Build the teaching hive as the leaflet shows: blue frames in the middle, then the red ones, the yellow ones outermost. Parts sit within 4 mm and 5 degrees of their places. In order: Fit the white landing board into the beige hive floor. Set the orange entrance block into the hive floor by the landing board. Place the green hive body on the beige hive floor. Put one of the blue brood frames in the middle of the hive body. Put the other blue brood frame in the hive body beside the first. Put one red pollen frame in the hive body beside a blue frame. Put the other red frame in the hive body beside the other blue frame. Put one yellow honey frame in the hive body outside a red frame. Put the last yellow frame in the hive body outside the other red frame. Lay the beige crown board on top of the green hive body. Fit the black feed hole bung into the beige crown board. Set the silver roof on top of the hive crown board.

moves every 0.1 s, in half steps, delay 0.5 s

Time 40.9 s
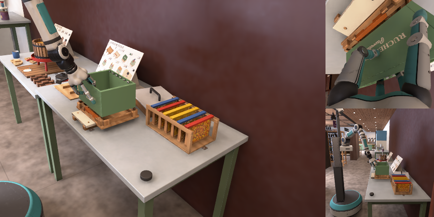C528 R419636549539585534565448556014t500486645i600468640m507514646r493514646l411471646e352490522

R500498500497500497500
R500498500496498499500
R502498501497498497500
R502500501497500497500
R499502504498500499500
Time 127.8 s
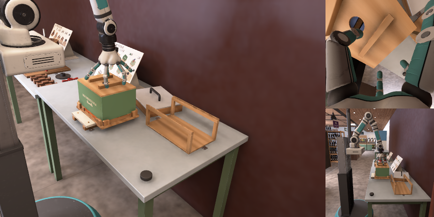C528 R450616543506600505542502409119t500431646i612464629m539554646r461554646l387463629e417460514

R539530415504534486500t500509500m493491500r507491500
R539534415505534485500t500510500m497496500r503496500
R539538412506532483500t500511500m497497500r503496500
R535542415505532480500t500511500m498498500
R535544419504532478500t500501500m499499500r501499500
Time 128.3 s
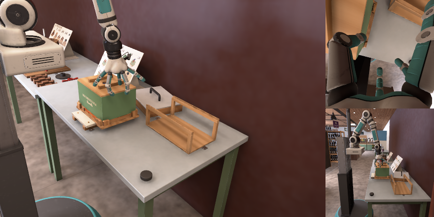C528 R462618519512599506509505400089t500441646i612464629m529540646r471540646l387463629e424460502

R535548419501530478500t500503499i498501502m496495499r503495499l502501502
R535552419501530483500t500502500i501500500m500499500r500500501l500500501
R536556417502528496500t500505500
R539556417502528510500r499502501
R539556417502528519500i499500500m499499500r501499499
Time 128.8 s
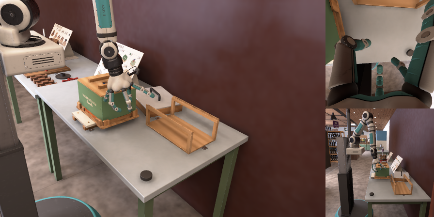C528 R473628497528596505478511403066t500456647i612464629m523532646r477531646l387463629e438468491

R539558417503528521500t500501500i499500500m500501500r500500499
R539558417504526524500t500501500
R538556418506524525500i501499499r499501500
R536554422508522526500i500500501
R534552426508520526500i500500501
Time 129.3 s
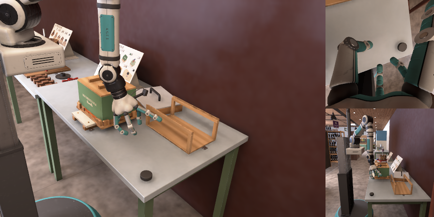C528 R484643474535594498453515413060t500460646i613464629m522530646r478530647l387463629e452483476

R525540441506516520500i500500501
R514528460503510512500
R506512483
R500502496499502502500i501500499
hold
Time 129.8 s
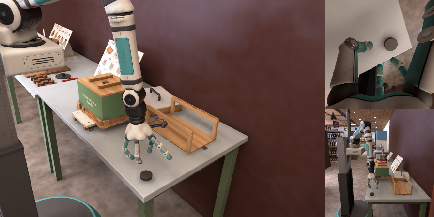C528 R494659452511599497431506428060t500462646i613463629m522531646r478530646l387463629e459499461

hold
hold
hold
R497498503i503499497
hold
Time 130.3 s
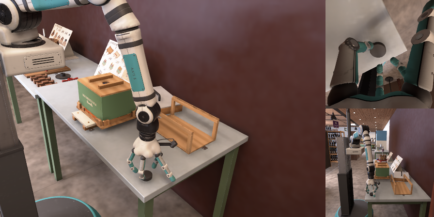C528 R498666442500600500424500435060t500462646i611464631m522531646r478530646l387463629e461509455

hold
Ri502499498
hold
hold
R499514506
R500528509
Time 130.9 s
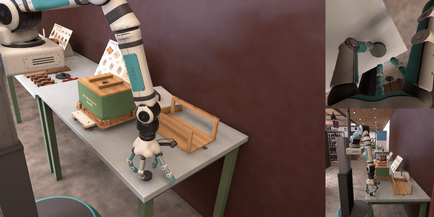C528 R498666442500600500424500435060t500462646i612464630m522531646r478530646l387463629e461509455

R499530506
R499522502499500497500i499500500
R497512501
hold
Ri503499497
Rt500501500i503499497m500499500r501499500
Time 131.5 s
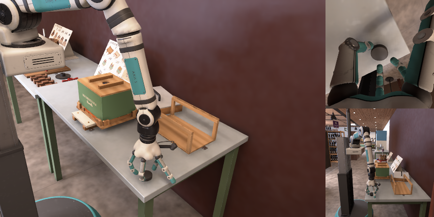C528 R498670443499600500424500435060t500462646i613463629m522531646r478530646l387463629e462512456

Rt500504500m498496500r503497500
hold
Rt500504500m498497500r502497500
Rt500504500m497497500r502497500
Rt500504500m497497500r502497500
Rt500504500m498497500r502497500
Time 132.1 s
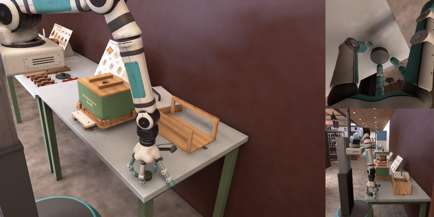C528 R498673443501600500424500435059t500462646i610464632m522531646r478530646l387463629e463515456

Rt500504500m498497500r502497500
Rt500504500m498497500r502497500
Rt500499500m498496500r499500500
Rt500503499m499498499r501498499
Rt500507497i501500499m497496498r504495498l503501503
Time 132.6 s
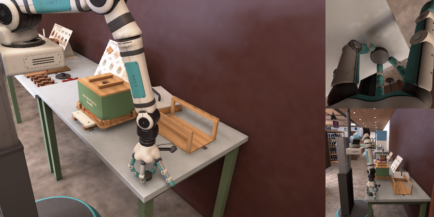C528 R498673443501600500424500435047t500469646i609464632m518526646r482526646l387463629e463515456

Rt500512495i498501502m495494496r506492496l506502505
Ri495502504m495493496
R497496501t500511495i494502505m495492496l506502505
R499480502i494502504r505492497l506502505
R499460506i494502504l506502505
R500440524l506502504
R500426544i494502504l505502504
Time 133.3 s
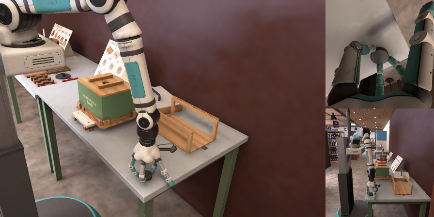C528 R498673443501600500424500435042t500472646i607465634m517524646r483524646l391464633e463515456

R503420556
R501422564i495502503l504502503
R502424567l501500500
R502426567
R501426569i498501501l499500499
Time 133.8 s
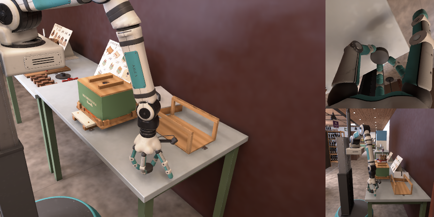C528 R498663447501600500424500435042t500472646i599468640m517523646r483524646l400467639e461508458

R501426569t500510496l503501502
R501424569
R501424569
R501426569
R501428569
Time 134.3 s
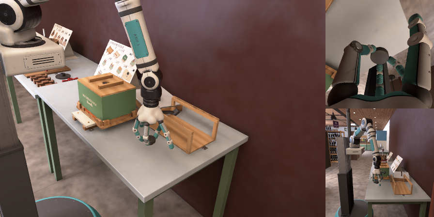C528 R500642465501600499424500435042t500472646i593470643m517523646r483524646l402468641e456489471

R501432569
R500442566501500503500
R500460553
R500476538502500501500
R501488518
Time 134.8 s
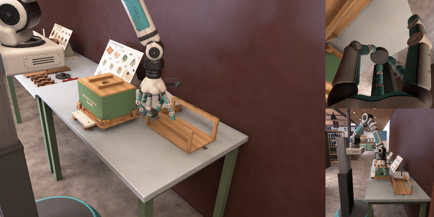C528 R501622485501600499424500435042t500472646i592470644m517523646r483524646l406469643e446475483

hold
hold
hold
hold
hold
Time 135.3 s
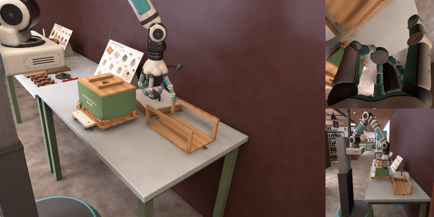C528 R501611499500600499424500435042t500472646i592470644m517523646r483524646l406469643e439468491

B500502500
B499509500
R497498501 B498518500
B497527500
B496535500
B495543501
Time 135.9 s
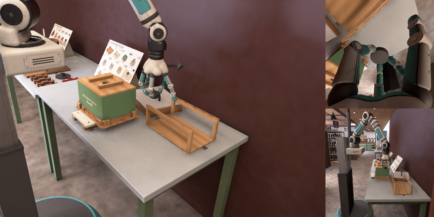C528 R501610499500600500424500435042t500472646i592470644m517523646r483524646l406469643e438468491

B494549501
B493554500
B493558500
Ri498500500m495493497r504491496l499500499 B493560501
B493561501
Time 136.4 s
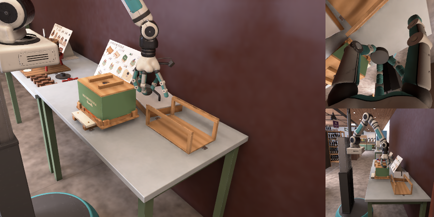C528 R491610509500600500424500435042t500472646i592470644m517523646r483524646l406469643e430468499

B493560501
Ri499501501r505492496l502500501 B493557500
B494554500
B495549501
B495542501
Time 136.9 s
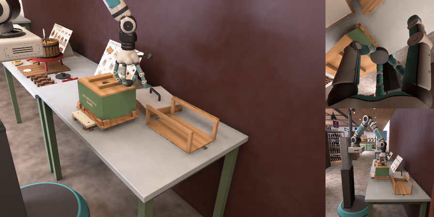C528 R468610530500600500425500434042t500472646i591471644m517523646r482523646l406469643e407468519

B495535500
B497527500
B498518500
B499508500
hold
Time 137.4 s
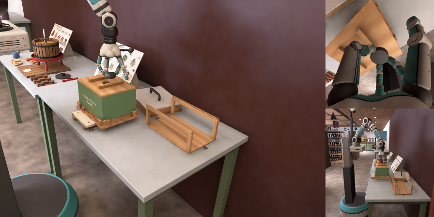C528 R445610551500600500425500434042t500471646i590471645m516523646r482523646l407469644e384468540

hold
hold
hold
R494510517
R494524532
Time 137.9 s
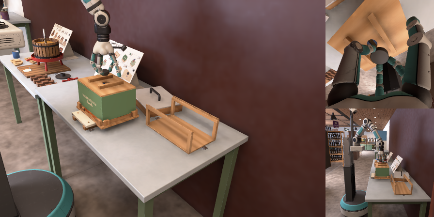C528 R437610558500600500425500434042t500471646i589471645m516523646r482523646l407470644e375468549

R494530532
R494530526
R495532515
R497532505
R498520499m497492497l501501500
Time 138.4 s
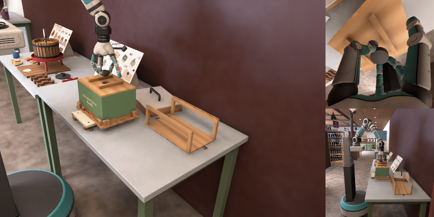C528 R437612560500600500425500434042t500471646i589471645m516523646r482523646l407470644e375469550

R499506497501502498500
hold
Rm496493497l502501501
hold
hold
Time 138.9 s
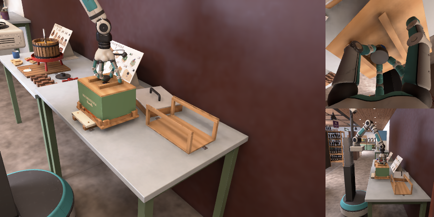C528 R437621565500600500425500434042t500471646i589471645m516523646r482523646l407470644e380474554

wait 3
R498502499498500504500
R501506498496500505500
R501512498
R498516499
R498512499
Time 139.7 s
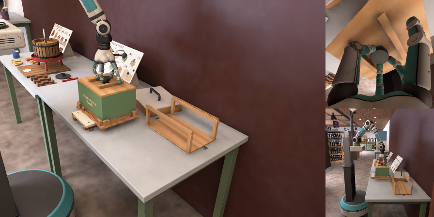C528 R437622565500600500424500435042t500471646i589471645m517523646r483523646l411471645e381474554

R498508499t500508497m496495498r504494498
Rt500503499m499498499r501498499
Rt500499500m501500500r500501500
Rm501500500
Rt500499500m501501500r499500500
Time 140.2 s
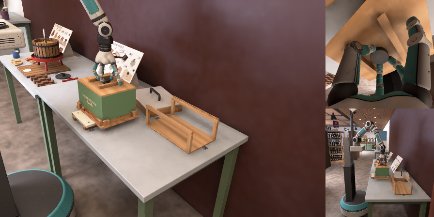C528 R437625565498600498424497435042t500471646i589471645m517523646r483523646l411471645e383477555

Rt500499500r499501500
Rt500497500m502503500r498502500
Rt500495500i508497496m502504500r497504500l492497496
Ri513495492m502504500l487496492
Ri513495492l485495491
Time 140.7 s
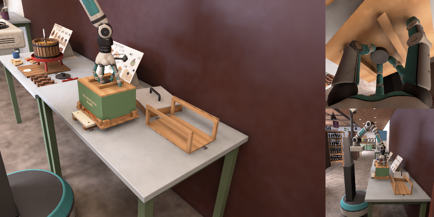C528 R437626565498600498424497435044t500470647i589471645m518524646r482525646l411471645e383478555

Ri512496492l487496491
Ri512496491l489496491
Ri509497492l492497493
hold
Ri504499496
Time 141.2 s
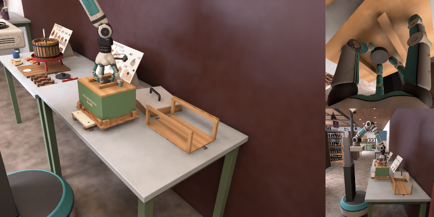C528 R437626565498600498424497435053t500465647i595469642m520527646r480528646l405469642e383478555

R498496499t500502500i504499496m499499500r501499500l499500499
R500482500501500498500t500505500i504499496m498496500r503496500
R503468504503500495500t500505500
R515466511507502486500t500501500m500499500r501500500
R529472523509504476500t500505498i503499497m498497499r502497499l502500501
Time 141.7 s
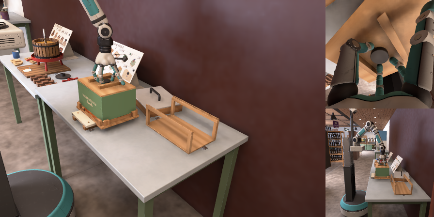C528 R437626565498600498424497435055t500464647i609465633m521529646r479529646l388463630e383478555

R540478532510504469500t500501500i504499496m499500500r501499500l500500499
R548482540511502468500t500503499m499499499l500500501
R558488545513502468500t500505499i502499498m497497499r503496499l502501502
R567494549513504468500t500499501i504499496m500500501r500500501l499500500
R570508553512506470500t500498501
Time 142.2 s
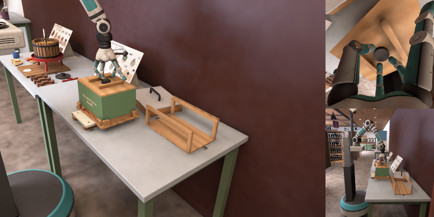C528 R440620567506600501424506436048t500468647i609465633m519526646r481526646l387463629e380474554

R571522555511506476500i504499496m501501501r499502501
R572534554509506485500
R573542552510506493500
R571550547510506502500
R567556545510506507500
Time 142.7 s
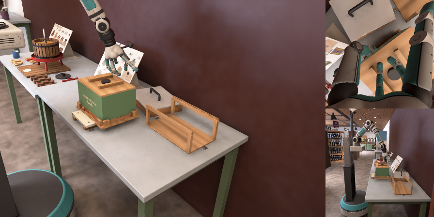C528 R457617579535593511427534440041t500472646i609465633m517524646r483523646l388464630e379473557

R566558544510506507500
R565560541512506503500
R561558540512506499500
R554554536511506496500
R540542528509506495500
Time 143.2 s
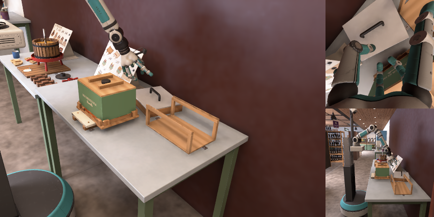C528 R478628593542589516426544449045t500470647i609465633m518524647r482525647l387464629e390490564

R525530516507504494500
R512514508
hold
R498498499
hold
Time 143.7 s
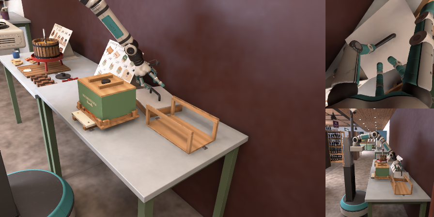C528 R494644604542588522423547457045t500470647i609465633m518524647r482525647l387464629e399514568

R498502499
R505512503
R514528509501502498500
R519540511
R521544512
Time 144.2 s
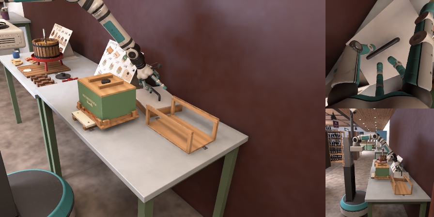C528 R497647606544587523423550459045t500470647i609465633m518524647r482525647l387464629e401521568

R516534508
R511522505
R504508502
hold
R498498499
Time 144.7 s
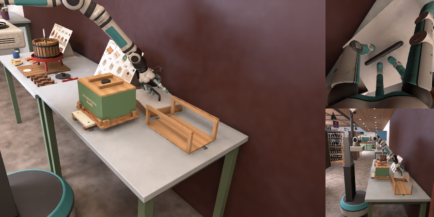C528 R501655608545586523423550460045t500470647i609465633m518524647r482525647l387464629e401529569

Rt500502500i504498496m499499500r501498500
Rt500505500m497496500r503495500
Rt500505500
Rt500505500m497496500r503495500
Rt500505500m497496500r504495500
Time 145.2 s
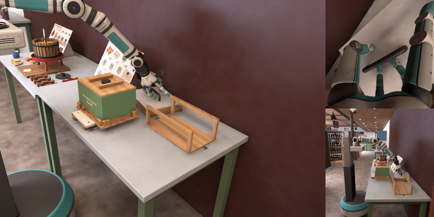C528 R503659609545586523423550460045t500470647i609465633m518524647r482525647l387464629e401538570

Rt500505500m497496500r504495500
Rt500505500m497496500r504495500
Rt500505500m497496500r504495500
Rt500505500m497496500r504495500
Rt500505500m497496500r504495499
